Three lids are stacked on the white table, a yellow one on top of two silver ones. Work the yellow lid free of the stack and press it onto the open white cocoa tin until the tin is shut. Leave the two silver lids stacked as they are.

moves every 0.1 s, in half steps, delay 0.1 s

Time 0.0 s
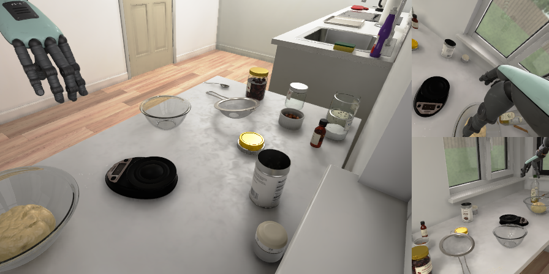C534 R435549360500600500582500442096t515488623i526605624m505606625r484606622l460602603e386512434

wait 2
Rr501490501l500498501
Rr504458494l505476507
Rr505437467l511447495
Rr503451447l512441467
Rr501480455l507464454
Rl501492467
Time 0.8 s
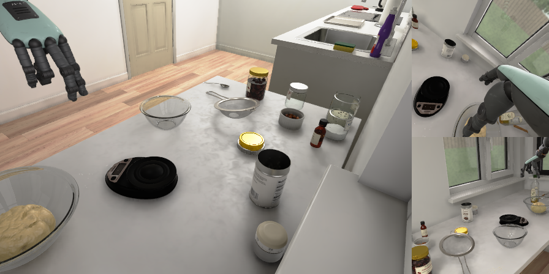C534 R435549360500600500582500442096t515488623i526605624m505606625r489542589l472546596e386512434

Rr500501493l499502486
Rl500501494
Rr500500499 B503503500
B511511500
B522522500
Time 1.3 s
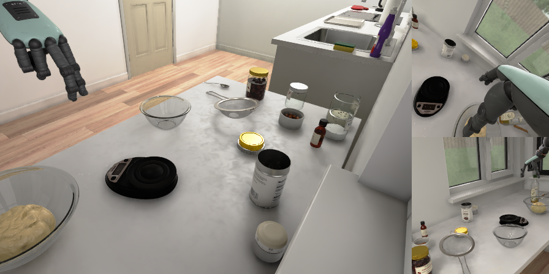C534 R435549360500600500582500442096t515488623i526605624m505606625r489540566l473538560e387512435

B531532501
B537538501
B540540500
B539539500
B535536501
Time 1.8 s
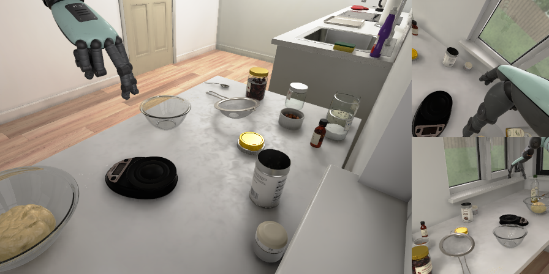C534 R459549364500600500582500443096t515488623i526605624m505606625r489540566l473538560e410512439

B528528501
B514518500
B502508500
hold
hold
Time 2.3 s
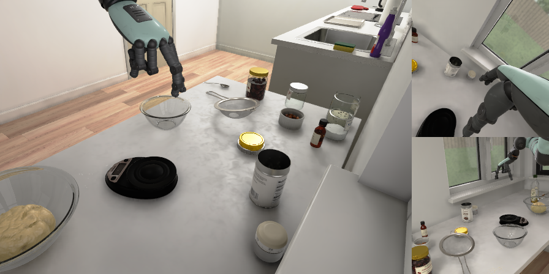C534 R477549369500600500582500443096t515488623i526605624m505606625r489540566l473538560e428512443

hold
hold
hold
R500502500
R500512500e500512500
R500528500e500528500
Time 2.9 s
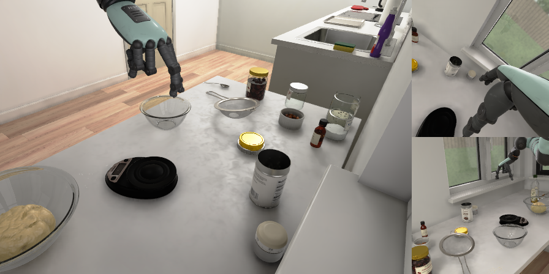C534 R477549369500600500582500443096t515488623i526605624m505606625r489540566l473538560e428512443

R500540500e500540500
R500550500e501546504
R500552500e500546506
R501544501e500542503
R500538500e500540500
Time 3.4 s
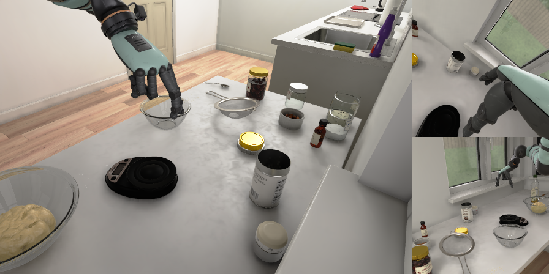C534 R477562369500600500582500443096t515488623i526605624m505606625r489540566l473538560e428523444

R500540500e500540500
R500540500e500540500
R500538500e500540500
R500538500e500540500
R500540500e500540500
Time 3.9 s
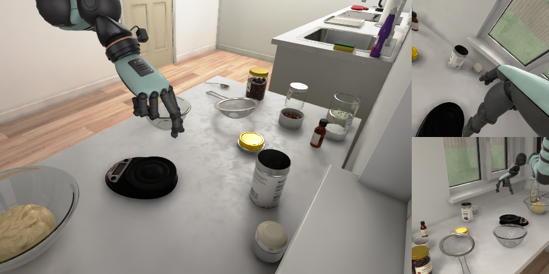C534 R477573369500600500582500443096t515488623i526605624m505606625r489540566l473538560e428534444

R500534500e500538497
R500522500e500530492
hold
hold
hold
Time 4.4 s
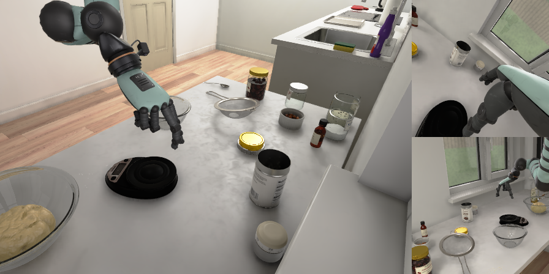C534 R477579369500600500582500443096t515488623i526605624m505606625r489540566l473538560e428542443

hold
hold
R518500501499500499500
R542500503
R572500510496500499500
R590500514493500499500
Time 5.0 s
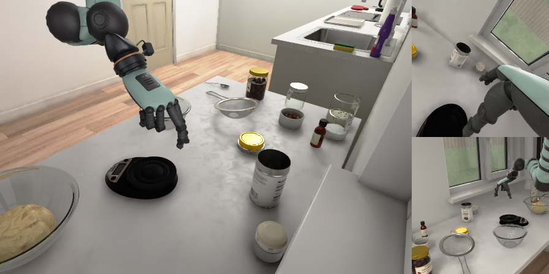C534 R481579369501600500582499443096t515488623i526605624m505606625r489540566l473538560e430542444

R602500526494500497500
R602500531496500496500
R597504541
R596506548497500497500
R592510555
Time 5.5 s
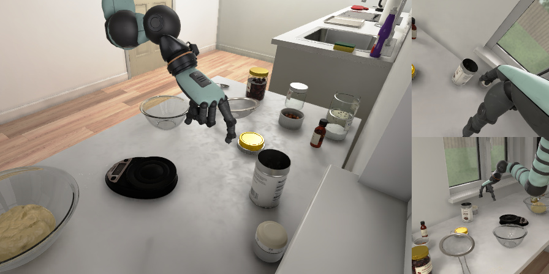C534 R505579375503600496582496443096t515488623i526605624m505606625r489540566l473538560e441546452

R586512564499498499500
R579516571
R572520575501500499500
R563528584503500500500
R556530585504498501500
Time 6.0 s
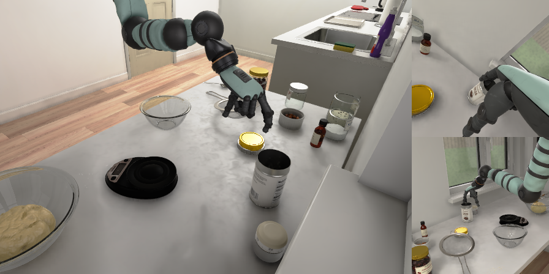C534 R531583395504600496582495444096t515488623i526605624m505606625r489540566l473538560e449550465

R546538586503498503500
R538546584503500503500
R525552574503500503500
R514554554503500503500
R506546531
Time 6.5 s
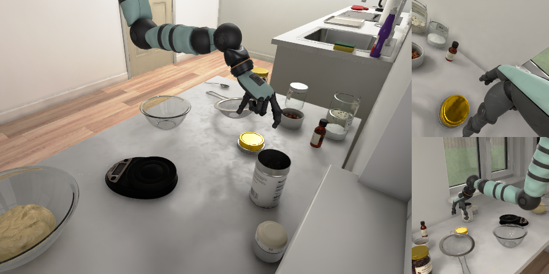C534 R543594418501600499583499445096t515488623i526605624m505606625r489540566l473538560e451553477

R500534514
R499518504
hold
hold
hold
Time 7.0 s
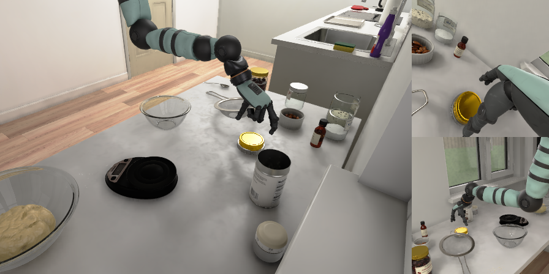C534 R543602422500600500583500444096t515488623i526605624m505606625r489540566l473538560e450554480

R499518496t500503501i500497501m500497500
R497540494t500505501i500495501m500495500
R496552496499500501500m500495500
R496552499t500510502i500494501m500494500r500500499l500500499
R500542500500500500500t500501500i500500499m500499500r500500501l500500499
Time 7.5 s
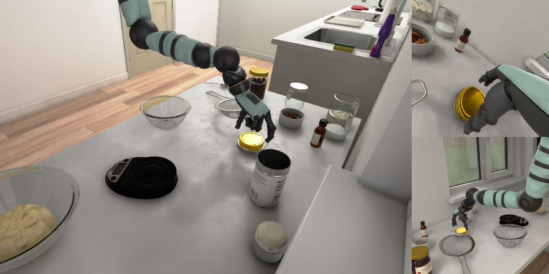C534 R543611422500600500583500445093t515493624i525600626m505601625r489540566l473538560e450554480

R500530500i500501500r500500501l500500501
Rl500500501
Rt500498500
R500500500r500500499
hold
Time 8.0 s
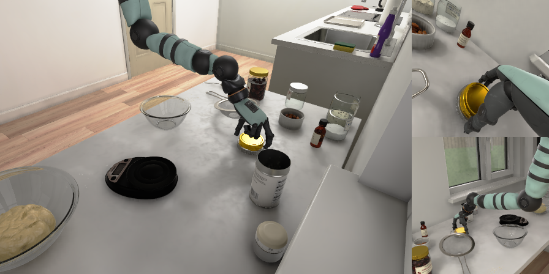C534 R543616422500600500583500445093t515493624i525600626m505601625r489540567l473538560e450554479

Rt500502500i500499500m500498500
Rt500504500i500496500m500495500
Rt500504500m500495500
Rt500504500i500497500m500495500
Rt500504500i500497500m500495500
Rt500501500i500497500m500499500
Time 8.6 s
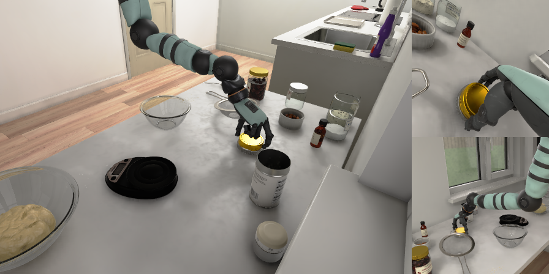C534 R543616422500600500583500444084t515497625i525596626m505596625r489540566l473538560e450554479

Rt500499500i500497500
Rt500508501m500496500
Rt501527500i499491501m500488499r500500498l500500498
Rt502543496i499482501m500480498r500500497
R500498500t503547493i498477500m500476496r500500497l500500497
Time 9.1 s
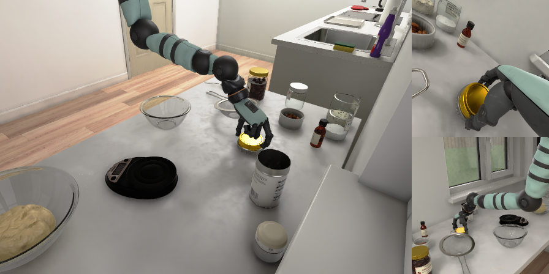C534 R543616422500600500583500444079t515500625i525594626m505594625r489540565l473538559e450554479

R500488500i498476500m500475497r500500497
R500476500m500475496r500500497l500500498
R500460500r500500497l500500498
R500444500r500501497l500500498
R500428500
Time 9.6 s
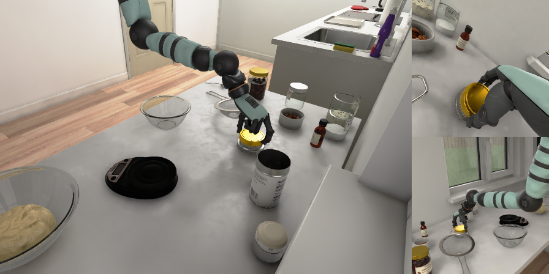C534 R543611422500600500583500444077t514502625i525593626m505594625r489540560l473538556e449554480

R500416497r500501498l500501498
R500408489500502500500
R501406476500504500500
R502416453501508501500r500501499l500501498
R500434432501512501500
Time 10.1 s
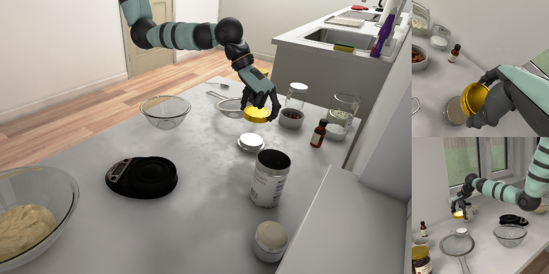C534 R543588419500600499582499443077t514502625i525593626m505594625r488541557l473538553e451553478

R502458417500512500500
R500480407497514497500
R500494401494514494500
R500502401493514493500t505545492r500501499l500501499
R500506401492512491500
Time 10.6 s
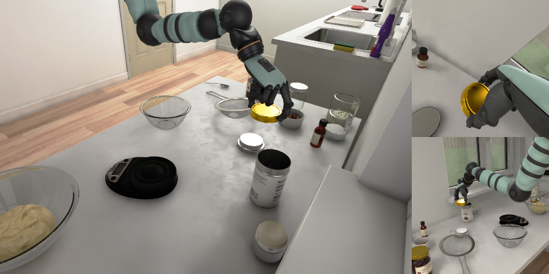C534 R543577396502600498575497434077t514502625i525593626m505594625r488542556l472539551e459546466

R500506407490512490500
R500506418492510491500
R500504432493508493500
R502502451494506494500
R500504469496504499500
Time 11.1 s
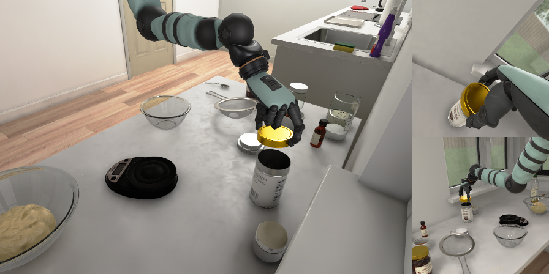C534 R544579372509599491567487427077t515502625i525593626m505594625r488543556l472540550e463540454

R500502486497502500500
hold
hold
hold
R500514503
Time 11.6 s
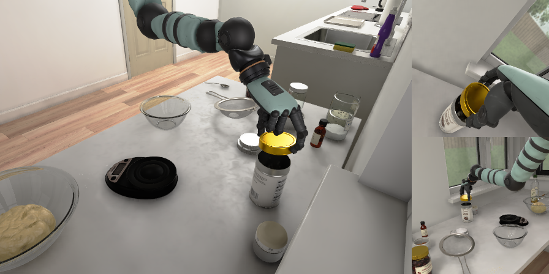C534 R544579367510599489565485426077t515502625i525593626m505594625r488543556l472540550e463538452

R497528506499500499500
R497534506
R500532503
R501522499
R500514500
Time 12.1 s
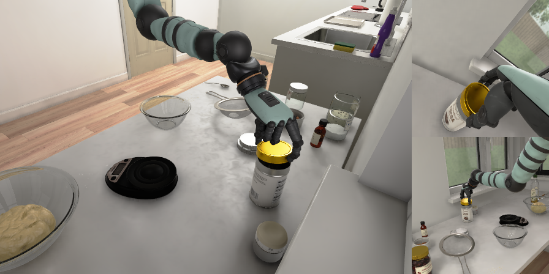C534 R544586368510599488565485426077t515502625i525593626m505594625r488543556l472540550e463539454

R503510497503500500500
R506508494504500501500
R506506492508500509500
R506508494513500513500
R504510496514500511500
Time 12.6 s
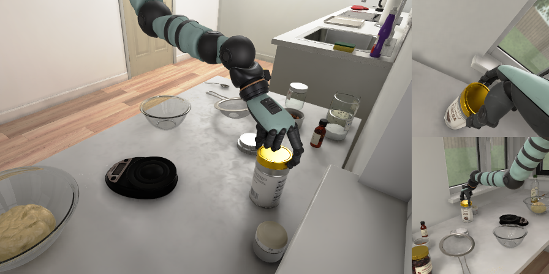C534 R544589367506600493566491425077t515502625i525593626m505594625r488543556l472540550e465536451

R501514499511500509500
R499516501506500506500
R497514503
R497510503
hold
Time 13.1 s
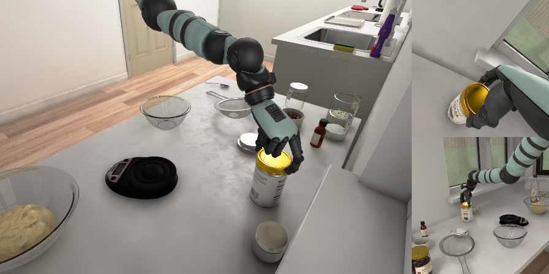C534 R544592367501600500566499425077t515502624i525593626m505594625r488543556l472540550e469531447

hold
R496514504
R493522507501500501500
R490528510
R487534513503500503500
R486538514t502546493i498478499m500477497
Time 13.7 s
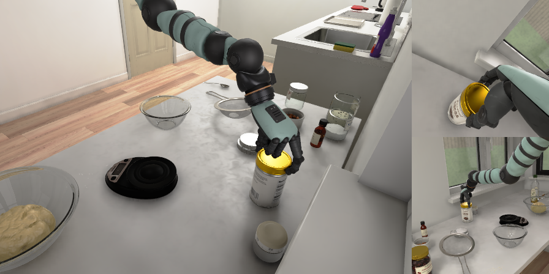C534 R545592367501600499566499425077t515501624i525592626m505593625r488543556l472540550e468531447

R486540514504500504500
hold
R484538516
hold
hold
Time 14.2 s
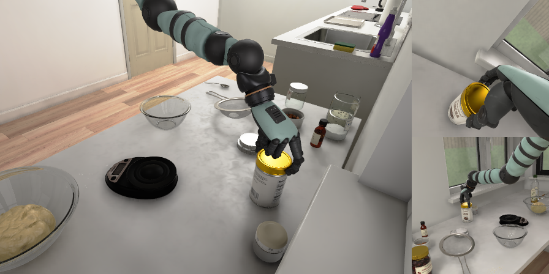C534 R545593367501600500566499425077t515501624i525593625m505594625r488543556l472540550e469531447

R490526510t501524500i499489501m500488500
R494516506501500501500t501500500i500499500m500499500
R497510503t500499500i500501500m500501500
R500502503
R503496500500498500500t500501500i500501500
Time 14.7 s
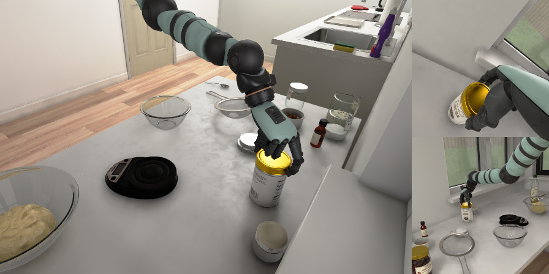C534 R544593367500600500566500425081t515499624i525594625m505595624r488543556l472540550e469531447

R503494500t500500501m500501500
R501486499t500496500i500504500m500504500
R501476499t500492499i501507500m500508500r500498504l500499504
R500464500t500491498i501509499m500510500r500499505l500499505
R497454503t500493498r500499505l500499505
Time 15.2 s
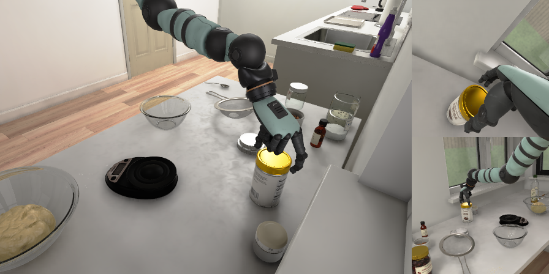C534 R545589367500600500566500425094t515493624i525601625m505602625r488542558l472539553e469531447

R491448508t500496499r500499505l500499504
R487450513i500501500m500500501r500499505l500499504
R489462511r500499504l500499503
R491476508
R494488506
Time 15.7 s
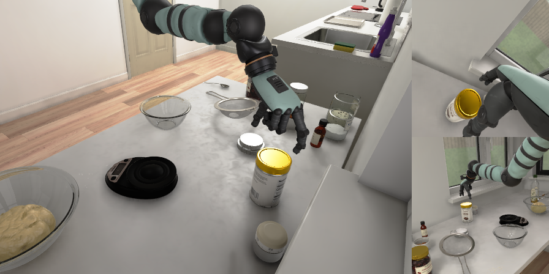C534 R543577370500600500566500425096t515487622i526606624m505606625r489541565l473538559e467534449

hold
hold
hold
hold
hold
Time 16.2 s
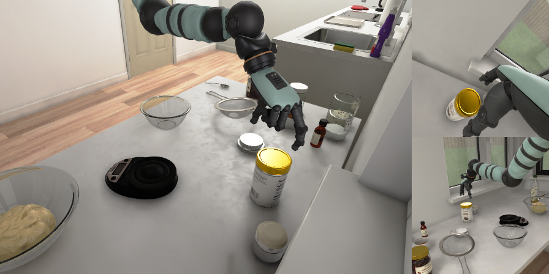C534 R542576370500600500566500425096t515487622i526606624m505606626r489540566l473538559e466534449

hold
hold
hold
hold
hold
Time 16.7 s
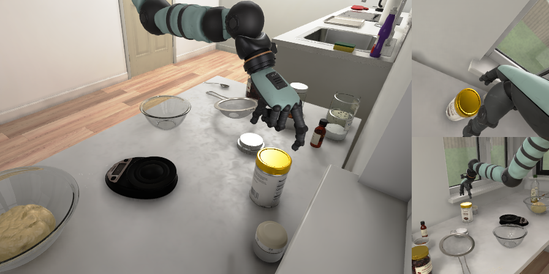C534 R542576370500600500566500425096t515487622i526606624m505606626r489540566l473538559e467534449

done
